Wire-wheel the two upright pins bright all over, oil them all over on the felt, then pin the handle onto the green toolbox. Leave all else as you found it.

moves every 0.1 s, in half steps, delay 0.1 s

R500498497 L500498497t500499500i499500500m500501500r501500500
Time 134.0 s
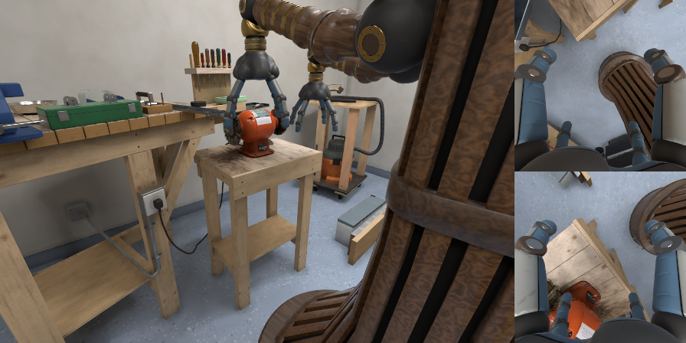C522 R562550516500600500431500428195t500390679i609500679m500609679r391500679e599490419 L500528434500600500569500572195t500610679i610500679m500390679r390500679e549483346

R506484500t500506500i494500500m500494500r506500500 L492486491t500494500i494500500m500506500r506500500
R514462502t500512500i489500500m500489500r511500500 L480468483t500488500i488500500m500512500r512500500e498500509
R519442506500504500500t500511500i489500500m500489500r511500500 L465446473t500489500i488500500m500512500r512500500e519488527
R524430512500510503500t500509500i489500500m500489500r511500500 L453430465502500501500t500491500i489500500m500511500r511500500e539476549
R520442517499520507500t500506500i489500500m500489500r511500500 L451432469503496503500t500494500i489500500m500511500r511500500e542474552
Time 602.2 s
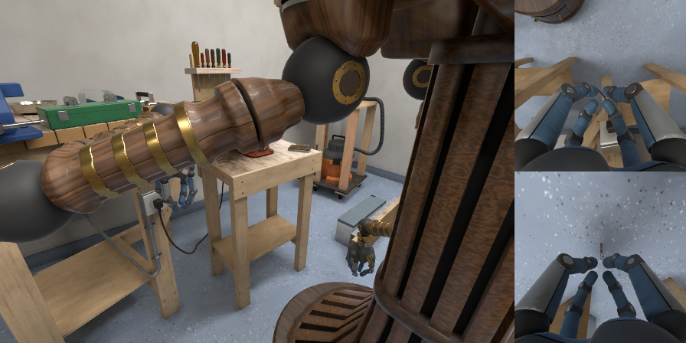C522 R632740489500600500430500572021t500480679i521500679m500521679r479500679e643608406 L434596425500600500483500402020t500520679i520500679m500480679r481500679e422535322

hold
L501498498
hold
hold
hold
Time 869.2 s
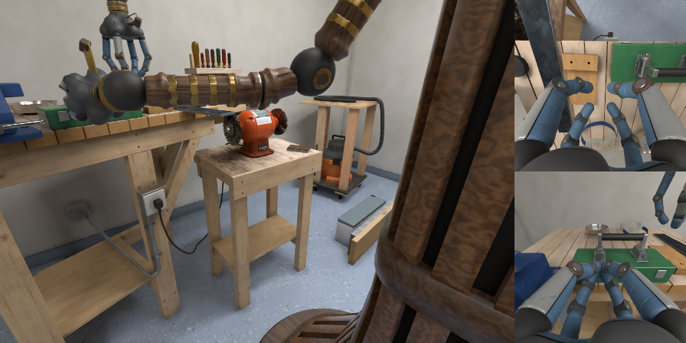C522 R380513422423512562551570550000t500492679i508502679m499512679r488499679e535496406 L388495484500600500512500401043t500531679i532500679m500468679r469500679e421425384

R502498501t498507496
Rt498506496
R500496503t498506496
R500496503t498506496
R500496503t498507496
R500498503t498507496
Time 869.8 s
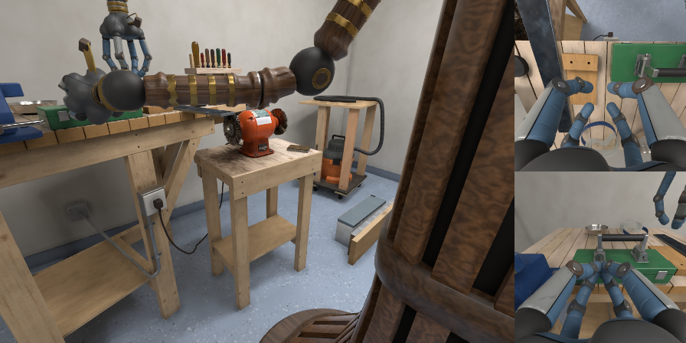C522 R379512422423512562551570550000t500492678i508502679m499512679r488499679e534496406 L388495484500600500512500401043t500531679i532500679m500468679r469500679e421425384

R500498503t498507496
R500498503t498507496
R500498503t498507497
Rt498507497
Rt498507496
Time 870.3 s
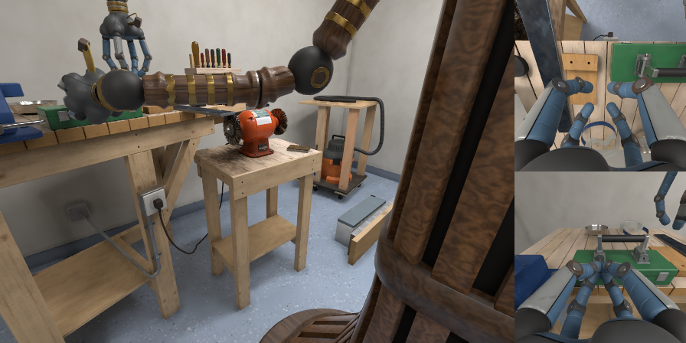C522 R378512423423512562551570550000t500492678i508502679m499512679r488499679e533496406 L388495484500600500512500401043t500531679i532500679m500468679r469500679e421425384

Rt498507496
Rt498507496
Rt498506496
Rt498506496i493501496r512504493
R503498500t498507496
R502498501t498507496
R497498503t498507496
R495498506t498507496
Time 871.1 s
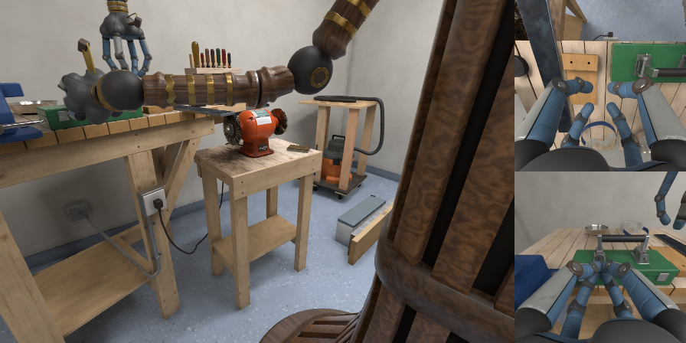C522 R378513423423512562551570550000t500492678i508502679m499512679r488499679e533495406 L388495484500600500512500401043t500531679i532500679m500468679r469500679e421425384

R495496506t498507496
R495496506t498507496
Rt498507496
R502498501t498507496
Rt498507496
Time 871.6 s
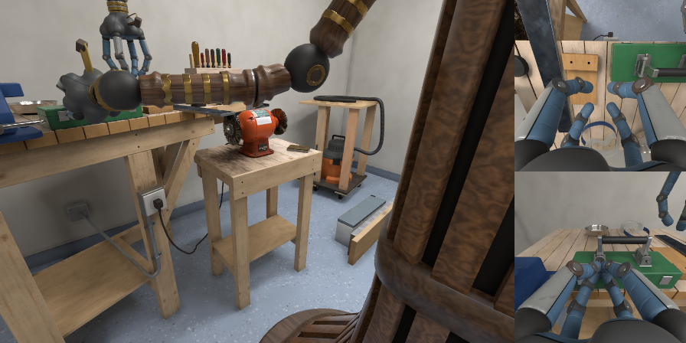C522 R376513425423512562551570550000t500492678i508502679m499512679r488499679e531494407 L388495484500600500512500401043t500531679i532500679m500468679r469500679e421425384

Rt498507496
Rt498507496r512503493
Rt498507496
Rt498506497m498485491r511503494
Rt499503498i497500498m499493496r505501497
Rt500499500i501500500m500501500r499500500
hold
Rt500498500i502500500m500501500r499500500
Rt500498500i502500500m500502500r498500500
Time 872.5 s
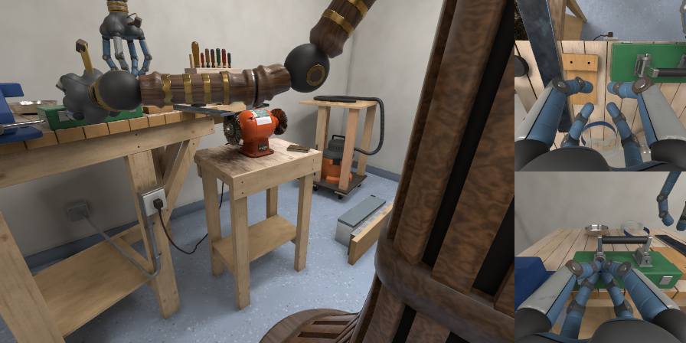C522 R376513425423512562551570550003t500490679i509501679m499513680r486499680e531494407 L388495484500600500512500401043t500531679i532500679m500468679r469500679e421425384

Rt500496500i504500500m500504500r496500500
Rt500492500i509499500m500507499r493501499
Rm501505499
Rm501502500r497501500
Rm501500500r501500500
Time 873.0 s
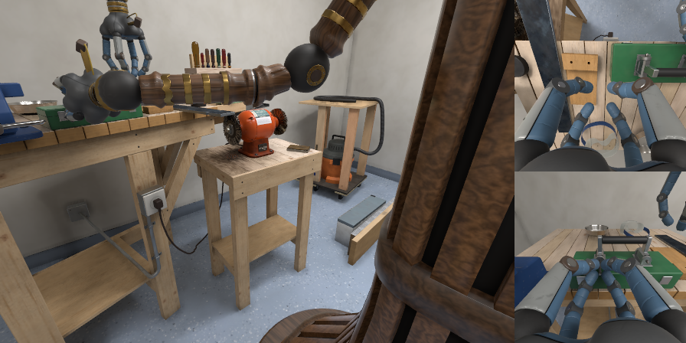C522 R376513425423512562551570550016t500483679i516501679m499519679r481500679e531494407 L388495484500600500512500401043t500531679i532500679m500468679r469500679e421425384

Rr502500500
hold
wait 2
R508498496
R512498492
R516498490
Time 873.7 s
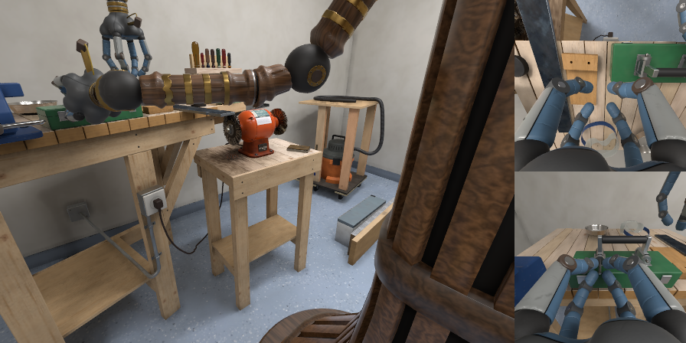C522 R377513424423512562551570550018t500481679i519500679m500519679r481500679e532494407 L388495484500600500512500401043t500531679i532500679m500468679r469500679e421425384

R516498490
R516498490
R515498489
R512498492
R510498495
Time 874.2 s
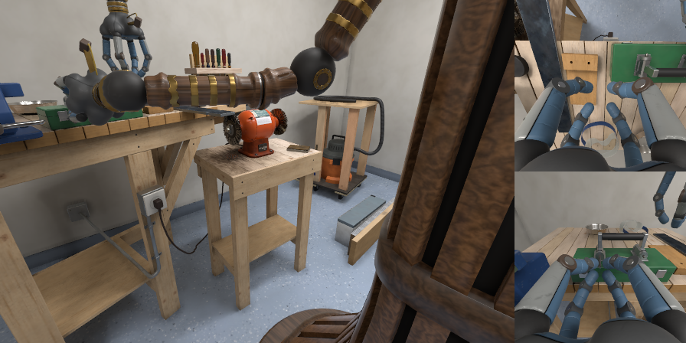C522 R380513421423512562551570550018t500481679i519500679m500519679r481500679e535496406 L388495484500600500512500401043t500531679i532500679m500468679r469500679e421425384

R507498498
hold
hold
R504496501497500497500t500501500i498500500m500499500
R503494503494500492500t500505500i494500500m500495500r504500500
R505494504489500488500
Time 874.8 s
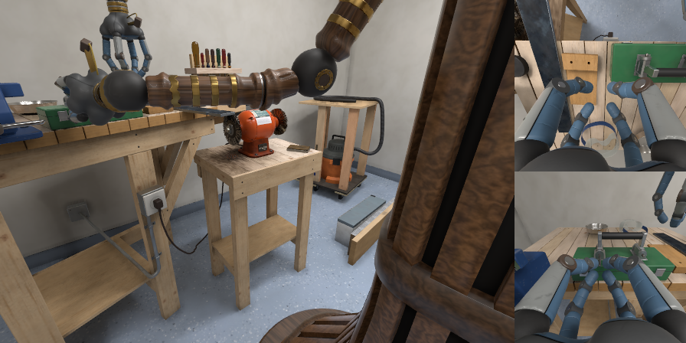C522 R381513421423513562552570549017t500482679i519500679m500519679r481500679e536497406 L388495484500600500512500401043t500531679i532500679m500468679r469500679e421425384

R503492505486500483500t500505500i494500499m500494500r505500500
R505490507484500481500t500505500i494500499m500494499r505500500
R505490507484500481500t500505500i494500500m500494500r505500500
R503492505489498485500t500505500m500494500r505500500
R503494503494498492500t500506499i494500499m500493499r506500499
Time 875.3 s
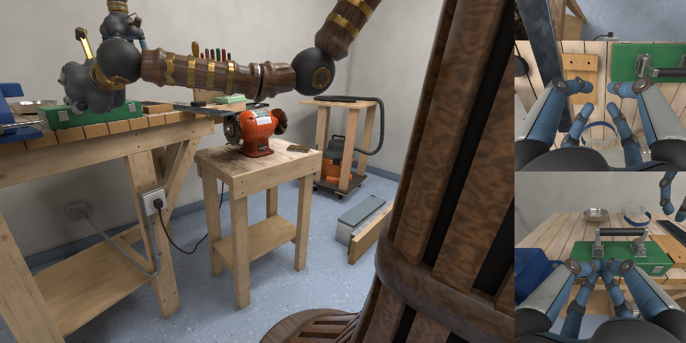C522 R381512423426532559562567541005t500488679i512500680m500513680r487500679e534496407 L388495484500600500512500401043t500531679i532500679m500468679r469500679e421425384

R504496501495500496500r507500499
R503496500t500506497i491500495m500491495r507500496
Rt500507497i489499495m500490495r509500496
Rt500507496r508500495
hold
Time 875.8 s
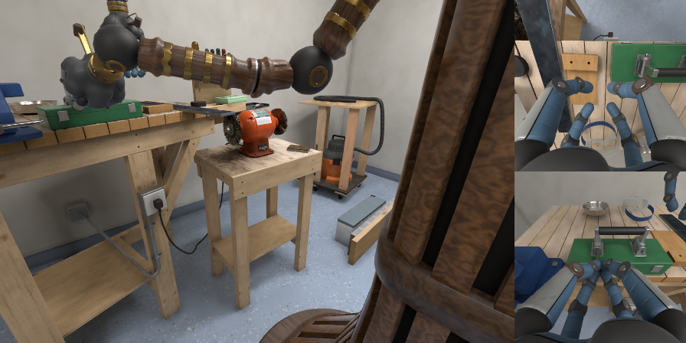C522 R381512423427538558565566539002t500490681i511500681m500511681r488500681e534495407 L388495484500600500512500401043t500531679i532500679m500468679r469500679e421425384

Ri491500495
hold
R503498503t500506497i491501495
R502498504m500491495
R498498506
R495498509m499491495
R494498510t500505496i492501495
R492496509r507500496
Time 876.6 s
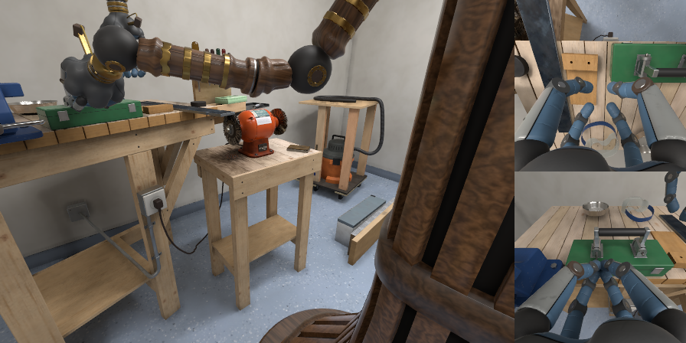C522 R380512424427538558565566539002t500490680i511501681m499511681r488500680e533495408 L388495484500600500512500401043t500531679i532500679m500468679r469500679e421425384

R492496509m499492495
R492496509
R492496509
R492496509
R495496506i493501496
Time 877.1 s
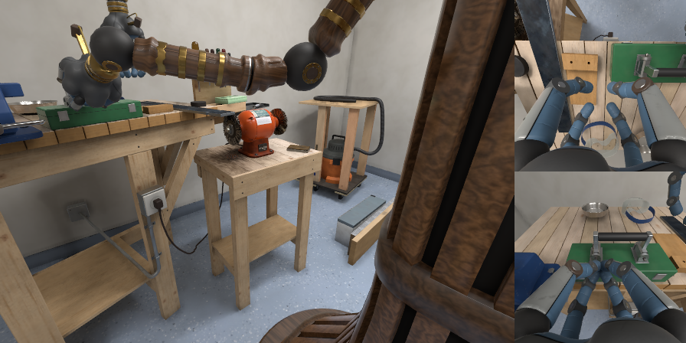C522 R377511427427538558565566539002t500489679i511501680m499511680r488500680e530493409 L388495484500600500512500401043t500531679i532500679m500468679r469500679e421425384

Rt500505497
Ri492502497m499492496r507500496
R503498500
Rm498493496
Rt500504497i493501495
